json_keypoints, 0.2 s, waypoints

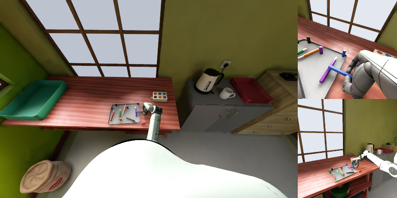R 597 -123 805, 8 37 -93, 98 -22 0, 1, tips 22 40 128, 24 68 131, 8 52 82, -13 49 74. Camera 102 -23 1650, 59 -19 -79, -30 -95 0
{"arm": {"points": [586.9, -166.9, 915.8, 586.8, -120.9, 804.6, 606.8, -125.4, 804.6], "thumb": [21.9, 40.2, 128.1], "index": [24.5, 67.9, 130.5], "middle": [8.1, 51.7, 82.2], "ring": [-13.3, 48.6, 73.6]}}

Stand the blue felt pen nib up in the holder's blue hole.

{"arm": {"points": [586.7, -167.8, 925.4, 587.0, -120.9, 814.5, 606.7, -125.4, 814.5], "thumb": [22.3, 43.3, 127.0], "index": [24.8, 64.5, 129.3], "middle": [8.1, 51.8, 79.5], "ring": [-13.3, 49.6, 70.6]}}
